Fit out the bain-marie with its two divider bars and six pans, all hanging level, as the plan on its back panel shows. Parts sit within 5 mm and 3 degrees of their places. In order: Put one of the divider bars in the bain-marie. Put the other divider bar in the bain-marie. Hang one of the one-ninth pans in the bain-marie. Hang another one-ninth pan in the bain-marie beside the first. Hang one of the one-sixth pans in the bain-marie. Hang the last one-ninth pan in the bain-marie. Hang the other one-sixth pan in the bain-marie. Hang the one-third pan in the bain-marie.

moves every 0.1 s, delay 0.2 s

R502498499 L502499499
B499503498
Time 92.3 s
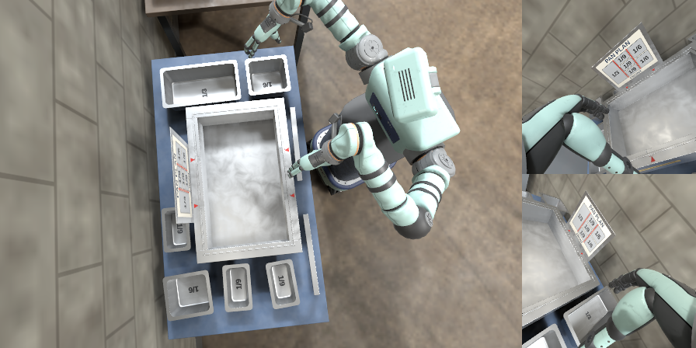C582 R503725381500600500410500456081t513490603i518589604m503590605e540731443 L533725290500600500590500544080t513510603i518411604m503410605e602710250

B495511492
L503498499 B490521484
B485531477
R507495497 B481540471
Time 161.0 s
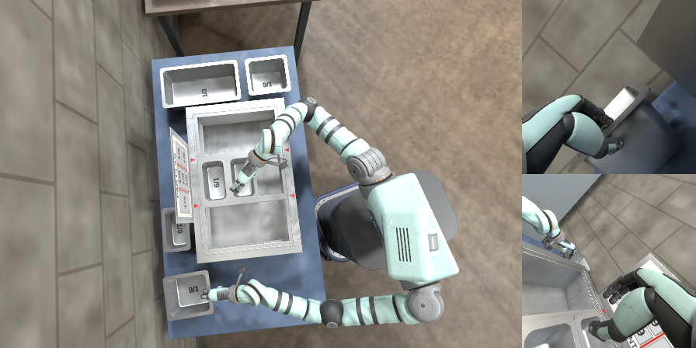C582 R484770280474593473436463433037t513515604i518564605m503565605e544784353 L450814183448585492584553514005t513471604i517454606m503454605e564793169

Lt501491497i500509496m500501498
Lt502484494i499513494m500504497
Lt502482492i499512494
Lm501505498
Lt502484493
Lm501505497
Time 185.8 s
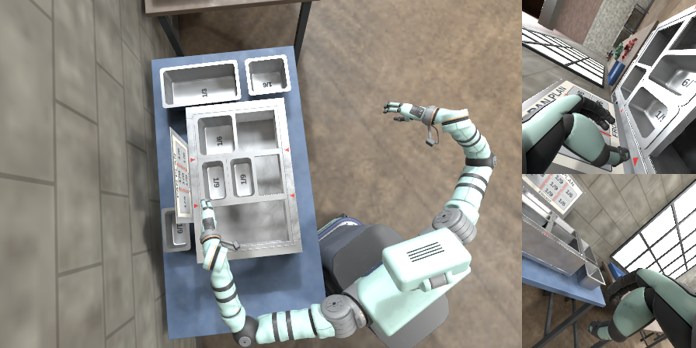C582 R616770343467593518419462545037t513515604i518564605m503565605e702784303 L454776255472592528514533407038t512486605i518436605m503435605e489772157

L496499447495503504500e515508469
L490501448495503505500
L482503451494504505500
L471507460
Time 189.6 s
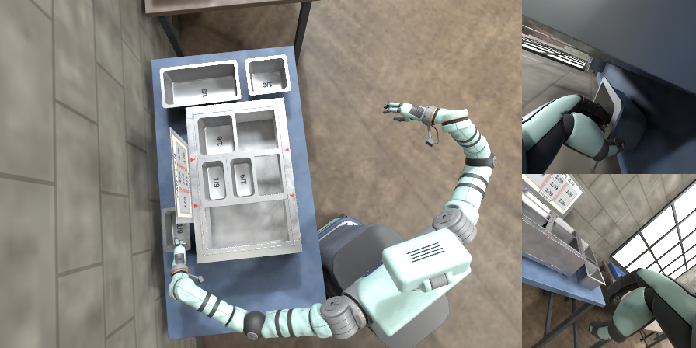C582 R616770343467593518419463545037t513515604i518564605m503565605e702784303 L418823223464591521503523403016t513474604i518444605m504446605e496795158

Lt499496500i500505500m500505500
Lt500496500i500505500m500505500
Lt500501500i500505500m500505500
Li500505500m500501500
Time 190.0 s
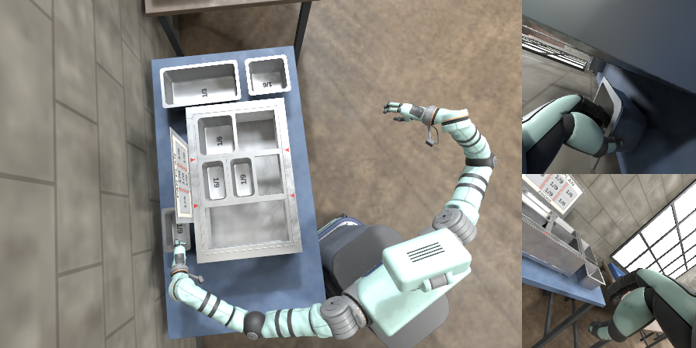C582 R616770343467593518419463545037t513515604i518564605m503565605e702784303 L418823223464591521503523403007t513470605i518449605m504452605e496795158

Li500506500
Lt500494499i500502499m500502499
L501498499t501487496i499506497m500505498
Lt502481493i499510494m500507497
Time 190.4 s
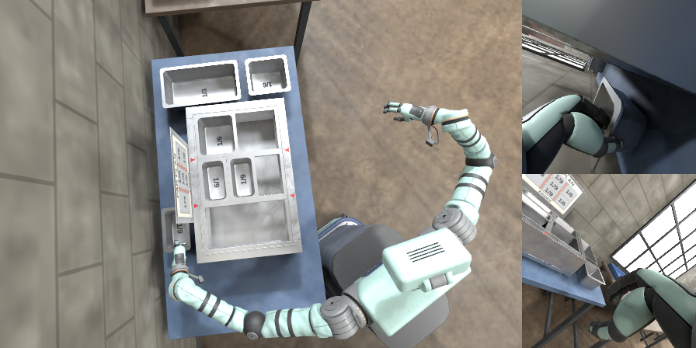C582 R616770343467593518419463545037t513515604i518564605m503565605e702784303 L418823223464591521502523403005t513471605i518454606m503454606e496795158

Lt502481492i499510494
Li499511494m501507497
Lt501484494
Lt501485495
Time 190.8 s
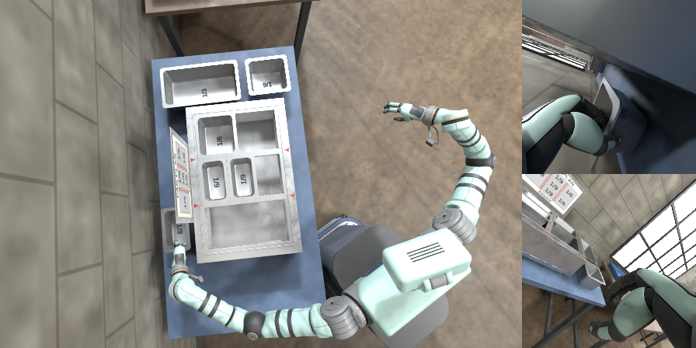C582 R616770343467593518419463545037t513515604i518564605m503565605e702784303 L418823223464591521502523403000t513466603i518456605m503456605e496795158

hold
L501496499
L501487497
L501478492499500499500
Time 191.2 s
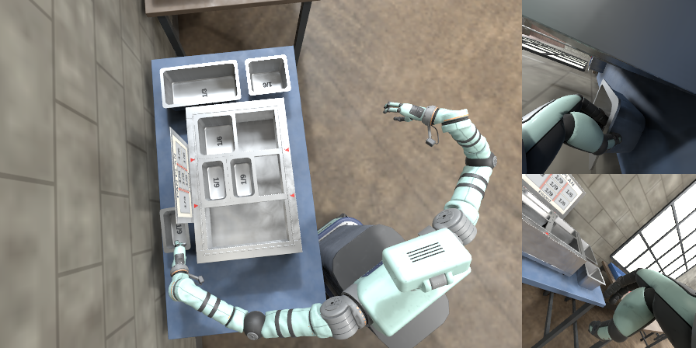C582 R616770343467593518419463545037t513515604i518564605m503565605e702784303 L418823223464591521502523403000t513466604i517455605m504455606e496795158

L503476478t500486494i500513494m500509495
L505477463
L506472458502500500500
L505465460505501501500
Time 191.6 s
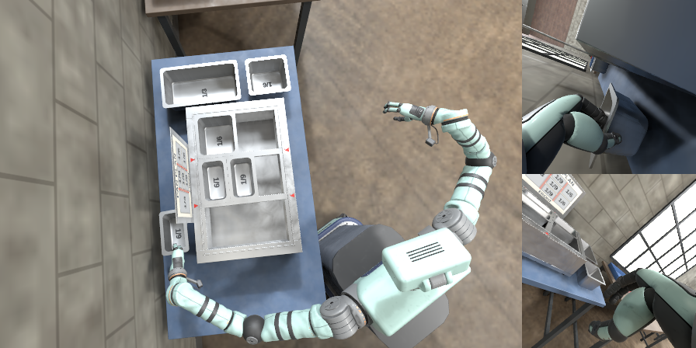C582 R616770343467593518419463545037t513515604i518564605m503565605e702784303 L418816219465591520503522403000t513465604i517455605m504455606e496792154

L504457468509503501500
L504451477512505501500t502485494i500511495
L504448483513505502500
L508449485513505502500
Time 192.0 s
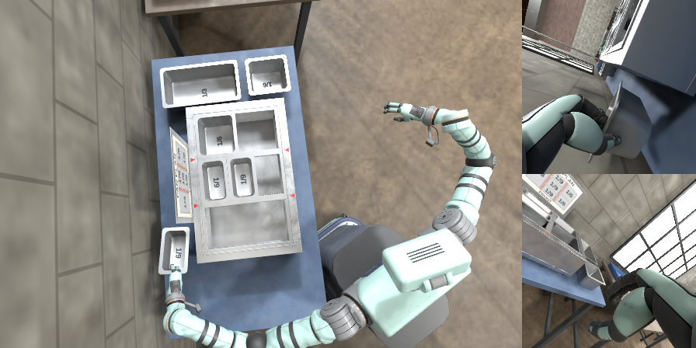C582 R616770343467593518419463545037t513515604i518564605m503565605e702784303 L420802202464589527501529404000t512466604i517456605m504455606e498787142

L521457489512504501500
L535467494509503501500
L546481499
L552492504
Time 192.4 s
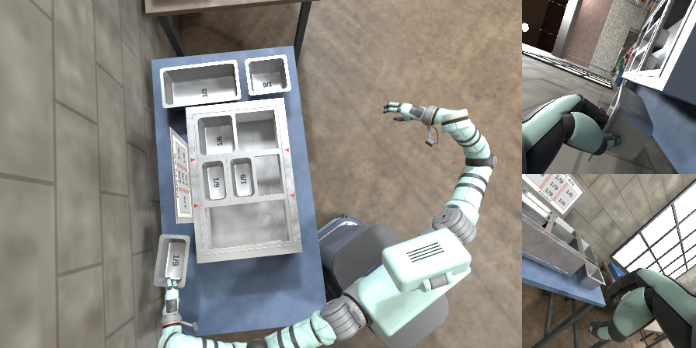C582 R616770343467593518419463545037t513515604i518564605m503565605e702784303 L425781197465582545493546411000t512466604i518456605m504454606e500783137

L554497506
L554498506t504485494i498510496m500512494
L552499506e523517485
L549499505
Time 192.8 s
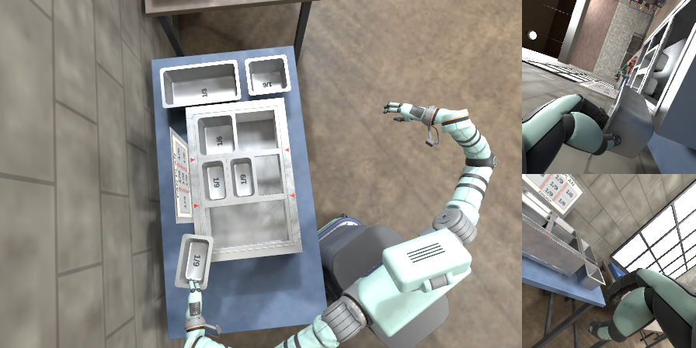C582 R616770343467593518419463545037t513515604i518564605m503565605e702784303 L446777198464580548492549413000t511466604i518456605m504454606e510790125

L541499504
L532498503m503509495
L518499502
L506499500
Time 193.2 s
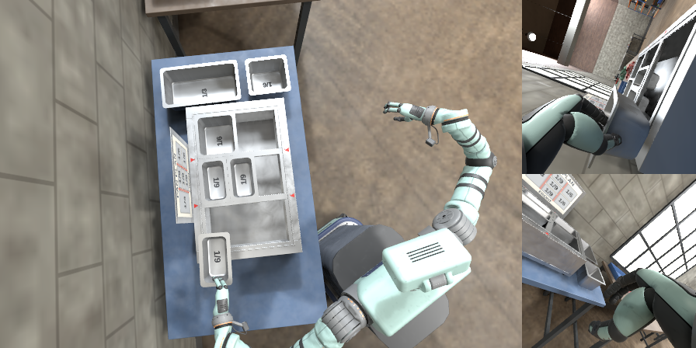C582 R616770343467593518419463545037t513515604i518564605m503565605e702784303 L466777200464580548492549413000t512466604i516456605m501456606e520795119

hold
L501498499t502485494m500510493
L501498499501500500500
B501494506
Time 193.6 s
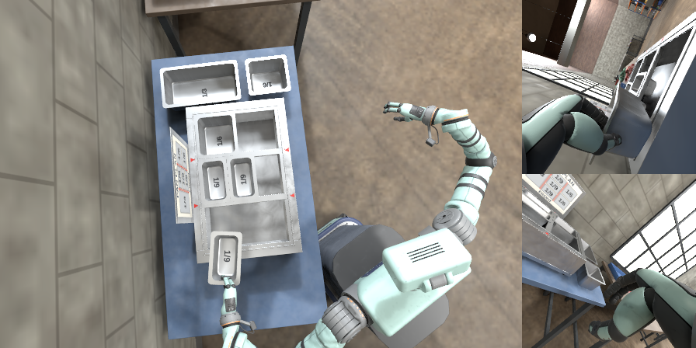C582 R616770343467593518419463545037t513515604i518564605m503565605e702784303 L470777200465580548492549413000t512466604i516456605m504455606e522796118

B502484516
B503472527
B505462537
B506453546
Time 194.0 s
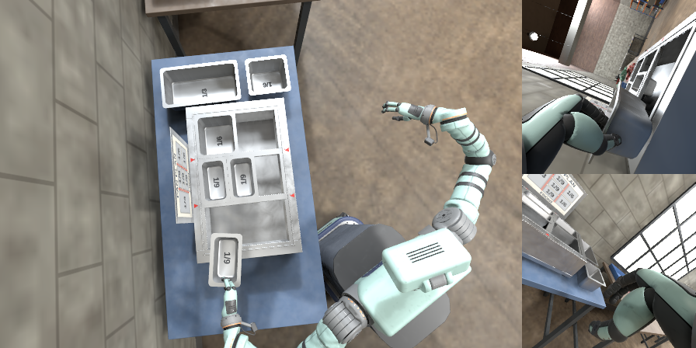C582 R614770344467593518418463543037t513515604i518564605m503565605e702784307 L471777198464580548494550413000t512467604i516456605m505455606e526796118

B508445553
B509440558
L501498501 B510438562
B510436563
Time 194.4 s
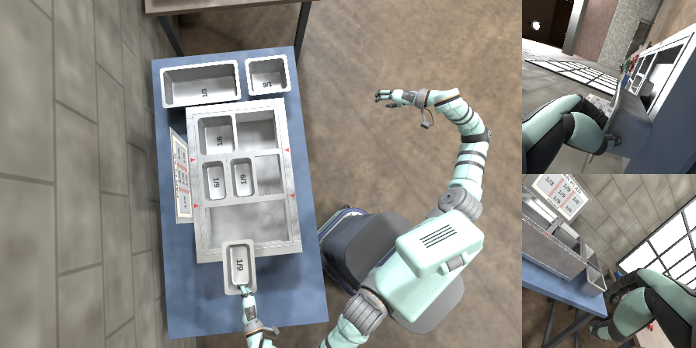C582 R609770356465593513413463531037t513515604i518564605m503565605e699785330 L487777192458580543506549413000t512467604i516456605m505455606e550796119

B510437562
Lt504485494m499512493 B509440559
B508446554
B507453546
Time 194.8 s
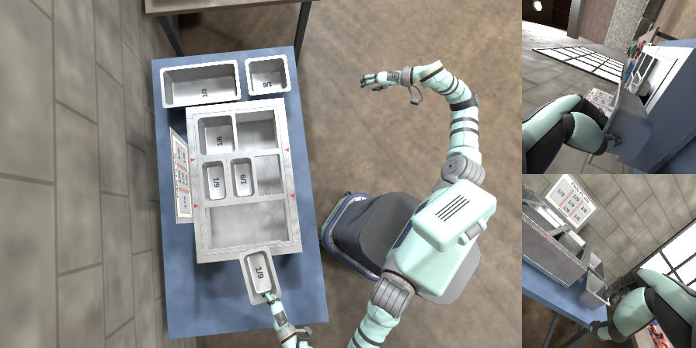C582 R596770371463593506408463514037t513515604i518564605m503565605e690784363 L508777187450580534522549416000t512467604i516456605m505455606e584796127

Li500509496m497513493 B505461538
B503471528
B502483517
Lt505484494m500511494
